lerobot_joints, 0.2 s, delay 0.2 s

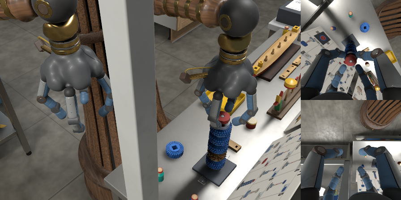R joints 71 54 -98 118 54 -99 -22, 549 -298 303, 0 0 -100, 38 92 0, 76, tips 0 -48 179, 47 0 179, 0 47 179, -47 0 179. L joints -63 38 69 89 -36 -102 22, 657 44 232, 0 1 -100, -86 -51 0, 50, tips 0 35 179, 35 0 179, 0 -35 179, -35 0 179. Torso joints 652. Base. Camera 1134 -376 832, -68 30 -66, 43 90 -3
{"right_j1.pos": 71.3, "right_j2.pos": 54.2, "right_j3.pos": -98.4, "right_j4.pos": 117.6, "right_j5.pos": 54.4, "right_j6.pos": -99.5, "right_j7.pos": -21.7, "right_grip.pos": 39, "right_thumb_x.pos": 0.0, "right_thumb_y.pos": -47.7, "right_thumb_z.pos": 178.8, "right_index_x.pos": 47.5, "right_index_y.pos": 0.0, "right_index_z.pos": 178.7, "right_middle_x.pos": 0.0, "right_middle_y.pos": 47.5, "right_middle_z.pos": 178.7, "right_ring_x.pos": -47.5, "right_ring_y.pos": 0.0, "right_ring_z.pos": 178.7, "left_j1.pos": -63.4, "left_j2.pos": 37.8, "left_j3.pos": 69.1, "left_j4.pos": 89.0, "left_j5.pos": -36.1, "left_j6.pos": -101.6, "left_j7.pos": 21.6, "left_grip.pos": 26, "left_thumb_x.pos": 0.0, "left_thumb_y.pos": 34.8, "left_thumb_z.pos": 178.9, "left_index_x.pos": 34.7, "left_index_y.pos": -0.4, "left_index_z.pos": 179.2, "left_middle_x.pos": -0.4, "left_middle_y.pos": -35.0, "left_middle_z.pos": 179.2, "left_ring_x.pos": -35.0, "left_ring_y.pos": 0.2, "left_ring_z.pos": 179.4, "t1.pos": 651.9, "forward.pos": 0.0, "left.pos": 0.0, "turn_left.pos": 0.0}

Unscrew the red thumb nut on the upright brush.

{"right_j1.pos": 71.3, "right_j2.pos": 54.1, "right_j3.pos": -98.4, "right_j4.pos": 117.5, "right_j5.pos": 54.4, "right_j6.pos": -99.4, "right_j7.pos": -21.7, "right_grip.pos": 39, "right_thumb_x.pos": 0.0, "right_thumb_y.pos": -47.7, "right_thumb_z.pos": 178.9, "right_index_x.pos": 48.1, "right_index_y.pos": 0.0, "right_index_z.pos": 179.3, "right_middle_x.pos": 0.0, "right_middle_y.pos": 48.1, "right_middle_z.pos": 179.3, "right_ring_x.pos": -48.1, "right_ring_y.pos": 0.0, "right_ring_z.pos": 179.3, "left_j1.pos": -58.7, "left_j2.pos": 32.1, "left_j3.pos": 58.3, "left_j4.pos": 88.9, "left_j5.pos": -28.3, "left_j6.pos": -104.9, "left_j7.pos": -18.9, "left_grip.pos": 25, "left_thumb_x.pos": 0.0, "left_thumb_y.pos": 34.3, "left_thumb_z.pos": 178.1, "left_index_x.pos": 34.2, "left_index_y.pos": -0.4, "left_index_z.pos": 178.4, "left_middle_x.pos": -0.4, "left_middle_y.pos": -34.8, "left_middle_z.pos": 179.3, "left_ring_x.pos": -34.8, "left_ring_y.pos": 0.2, "left_ring_z.pos": 179.4, "t1.pos": 652.7, "forward.pos": -0.1, "left.pos": 0.0, "turn_left.pos": 0.0}
